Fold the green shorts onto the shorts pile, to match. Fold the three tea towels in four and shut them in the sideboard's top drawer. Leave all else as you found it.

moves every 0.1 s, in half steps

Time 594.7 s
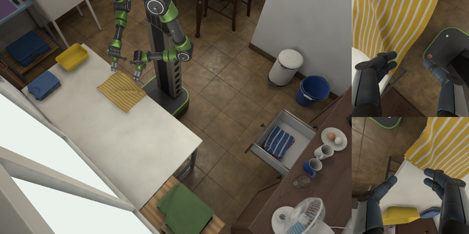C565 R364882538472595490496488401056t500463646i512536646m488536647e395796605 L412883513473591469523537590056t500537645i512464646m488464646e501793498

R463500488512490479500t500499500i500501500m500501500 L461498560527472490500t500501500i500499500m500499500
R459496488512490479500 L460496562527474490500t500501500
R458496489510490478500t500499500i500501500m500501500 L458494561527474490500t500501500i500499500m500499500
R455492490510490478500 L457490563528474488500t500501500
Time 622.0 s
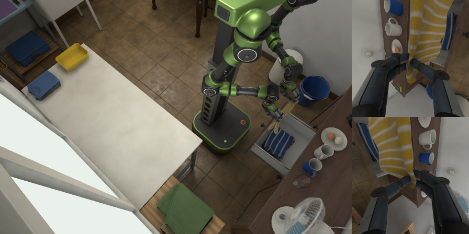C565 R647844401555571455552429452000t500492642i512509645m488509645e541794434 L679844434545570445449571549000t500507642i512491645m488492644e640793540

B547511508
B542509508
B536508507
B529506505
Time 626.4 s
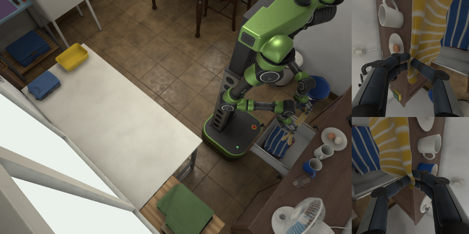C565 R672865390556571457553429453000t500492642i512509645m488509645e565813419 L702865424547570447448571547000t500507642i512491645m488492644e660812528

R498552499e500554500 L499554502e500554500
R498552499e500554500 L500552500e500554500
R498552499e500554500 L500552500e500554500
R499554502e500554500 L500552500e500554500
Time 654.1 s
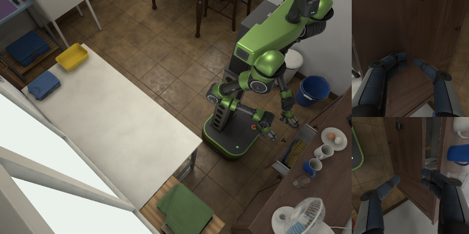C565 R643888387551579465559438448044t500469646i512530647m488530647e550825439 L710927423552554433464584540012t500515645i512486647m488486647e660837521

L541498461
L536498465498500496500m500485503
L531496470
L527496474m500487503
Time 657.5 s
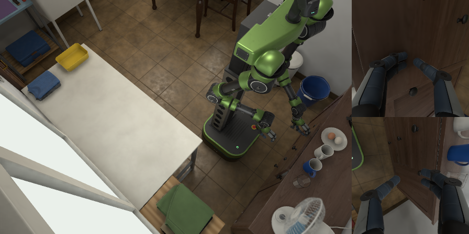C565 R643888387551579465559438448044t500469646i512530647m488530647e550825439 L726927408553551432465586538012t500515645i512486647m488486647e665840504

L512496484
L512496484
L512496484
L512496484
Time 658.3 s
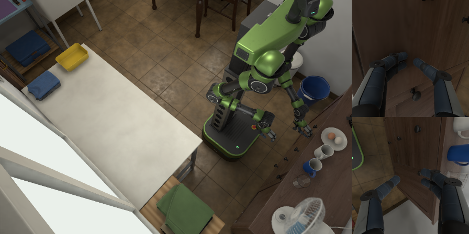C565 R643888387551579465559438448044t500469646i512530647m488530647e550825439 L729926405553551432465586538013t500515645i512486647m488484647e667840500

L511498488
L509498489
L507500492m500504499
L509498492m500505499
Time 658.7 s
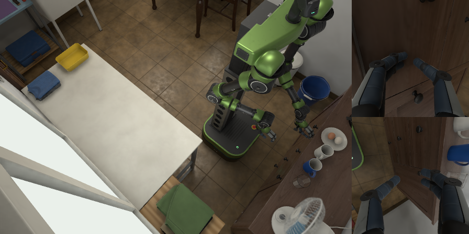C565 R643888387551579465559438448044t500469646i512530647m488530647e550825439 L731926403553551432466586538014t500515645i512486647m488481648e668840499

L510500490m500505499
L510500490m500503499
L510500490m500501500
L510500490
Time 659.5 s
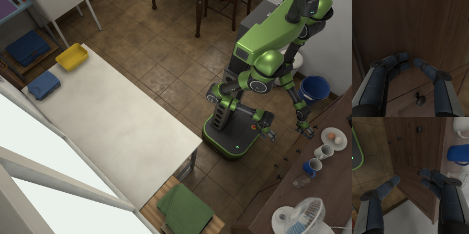C565 R642888387551578465559438448044t500469646i512530647m488530647e550825439 L733926402553551432466586538007t500515645i512489646m488493644e669840496

L500502500m500488504
Li500495501m500486505
Lm500485505
L502498497m500486505
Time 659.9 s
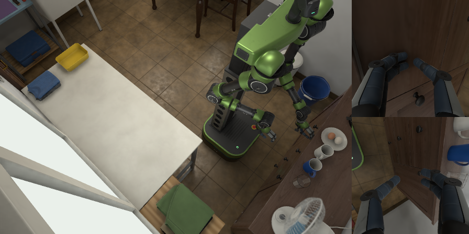C565 R643888387551579465559438448044t500469646i512530647m488530647e550825439 L732927402553551432466586538010t500515645i512485646m488490645e669840497

Li500499501m500486505
Li500500501m500485505
L499496497t500501500m500484504
L492494502499500502500m500484504
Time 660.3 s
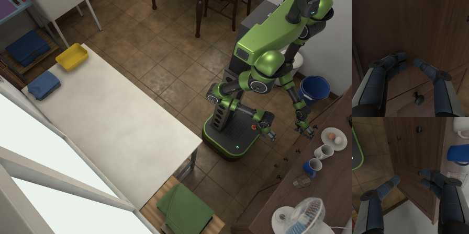C565 R643888387551579465559438448044t500469646i512530647m488530647e550825439 L732927403553551432465586538012t500515645i512485647m488488646e669840497

L480494514501500503500t500502500i500499499m500481504
L469492526502502504500t500502500
L459490539504500505500t500504500i500496500m500484502
L453486547506500506500m500499499
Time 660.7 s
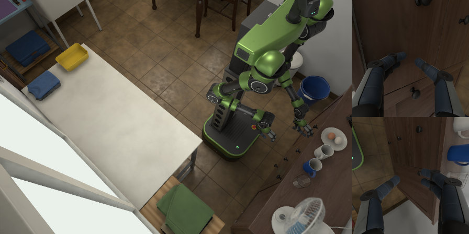C565 R643888387551579465559438448044t500469646i512530647m488530647e550825439 L727925407551554433463584539025t500518646i512483647m488470650e666840502

L452478551508498507500t500505500i500495500m500505497
L456470553509498508500i500496500m500508497
L458460552508498509500t500505500i500494500m500503498
L462454554510498510500t500504500
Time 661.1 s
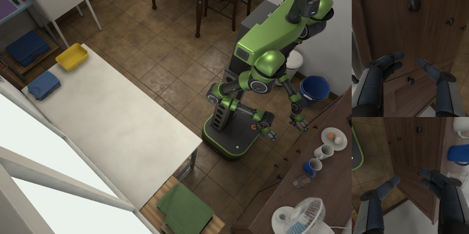C565 R643888387551579465559438448044t500469646i512530647m488530647e550825439 L719920416549559436459580543030t500523646i512477647m488476647e661839511

L463448553510498510500t500506500i500494500m500497500
L466446552509496508500t500504500
L467446550509496508500t500505500i500495500m500495500
L467446550509496508500
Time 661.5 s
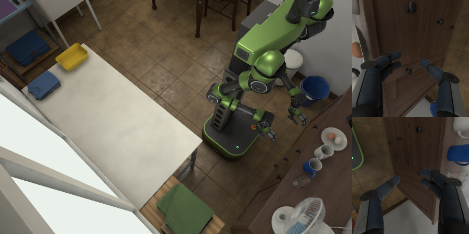C565 R643888387551579465559438448044t500469646i512530647m488530647e550825439 L714912425547565441454575547040t500529646i512472647m488472647e656836520

L468446548508496509500t500504500i500496500m500495500
L468448548508496509500m500497500
L469448549508496509500t500504500i500496500m500496500
L469446549508496509500
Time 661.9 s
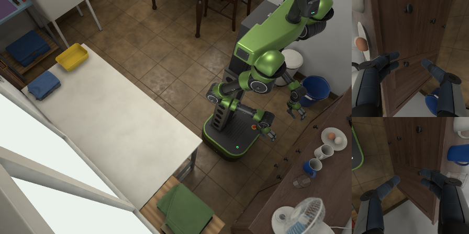C565 R643888387551579465559438448044t500469646i512530647m488530647e550825439 L708903433545571446449570549048t500533646i512468647m488468647e652833528

L470444548508494509500t500504500i500496500m500496500
L473444547508494509500
L474446545508496507500t500504500i500496500m500496500
L476448542508496507500
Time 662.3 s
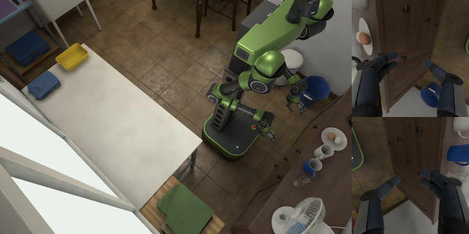C565 R643888387551579465559438448044t500469646i512530647m488530647e550825439 L703894441543575450444565551055t500537646i512464647m488464647e649830534

L480456535506496506500t500503500i500497500m500497500
L484464528506496506500
L492476518
L494486510
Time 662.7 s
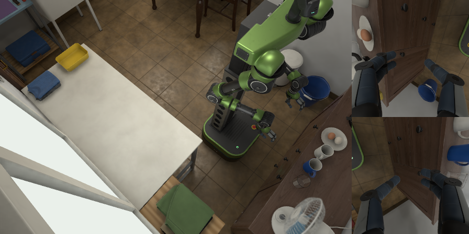C565 R643888387551579465559438448044t500469646i512530647m488530647e550825439 L701888446541578453441562552059t500539646i512463647m488462647e647828538

hold
hold
hold
hold
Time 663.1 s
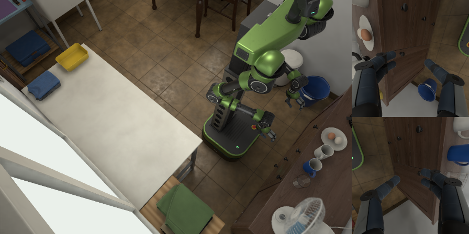C565 R643888387551579465559438448044t500469646i512530647m488530647e550825439 L700887446541578453441562552060t500539646i512462647m488462647e647827538

hold
hold
hold
hold
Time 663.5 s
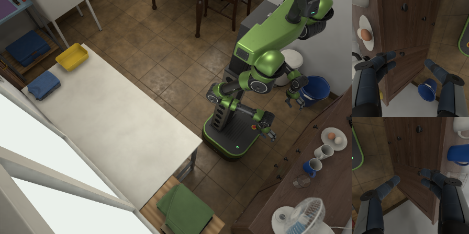C565 R643888387551579465559438448044t500469646i512530647m488530647e550825439 L700887446541578453441562552060t500539646i512462647m488462647e647827538

done
